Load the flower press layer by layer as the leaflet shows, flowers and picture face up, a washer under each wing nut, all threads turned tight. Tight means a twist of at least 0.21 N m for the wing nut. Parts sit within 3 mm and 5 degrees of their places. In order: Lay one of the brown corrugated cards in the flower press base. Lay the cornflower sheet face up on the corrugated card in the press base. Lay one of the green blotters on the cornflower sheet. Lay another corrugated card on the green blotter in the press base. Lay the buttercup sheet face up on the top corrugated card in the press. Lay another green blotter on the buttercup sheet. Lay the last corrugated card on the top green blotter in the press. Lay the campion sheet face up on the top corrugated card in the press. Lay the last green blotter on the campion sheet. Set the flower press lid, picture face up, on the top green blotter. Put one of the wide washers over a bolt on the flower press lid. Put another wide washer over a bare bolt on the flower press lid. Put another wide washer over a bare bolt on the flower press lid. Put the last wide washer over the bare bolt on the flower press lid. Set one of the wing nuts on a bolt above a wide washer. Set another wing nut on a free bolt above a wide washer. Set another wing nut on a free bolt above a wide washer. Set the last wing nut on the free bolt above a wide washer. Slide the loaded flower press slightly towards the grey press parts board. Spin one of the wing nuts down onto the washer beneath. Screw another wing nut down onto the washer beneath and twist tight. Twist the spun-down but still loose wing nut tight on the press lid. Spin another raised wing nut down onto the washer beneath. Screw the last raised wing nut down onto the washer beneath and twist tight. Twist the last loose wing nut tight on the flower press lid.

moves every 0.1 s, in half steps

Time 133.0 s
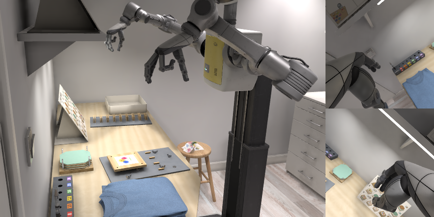C517 R436554695500600501409500458022t515532634i526570636m507570635r489543571e510523777 L505552499500600500596500526103t509510633i526388635m507387635r489456572e602549486

L502496501
R501496503
hold
hold
hold
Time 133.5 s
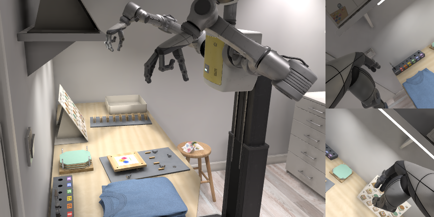C517 R436554695500600501409500458022t515532634i526570636m507570635r489543571e510523777 L505552499500600500596500526103t509510633i526388635m507387635r489456572e602549486

B501496497
B503488490
B506477481
B508467473
B510458465
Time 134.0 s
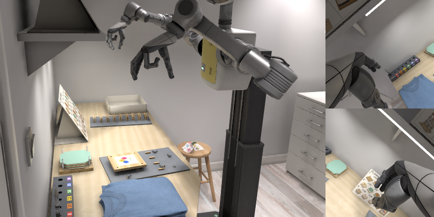C517 R434553715500600501407500464022t515532634i526570636m507570635r489543571e513523790 L490552515500600501598500520103t509510633i526388635m507387635r489456572e589548494

B511450459
B513444454
B513440451
B513436447
B514435446
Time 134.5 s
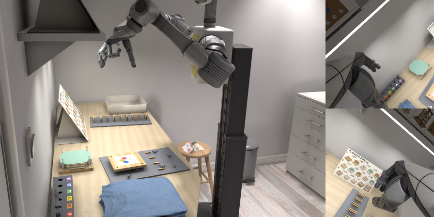C517 R436554774500600501402500482022t515532634i526570636m507570635r489543571e527523830 L454552566500600500600500501103t509510633i526388635m507387635r489456572e549549525

B514436447
B513438449
B513441452
B512447456
B510455462
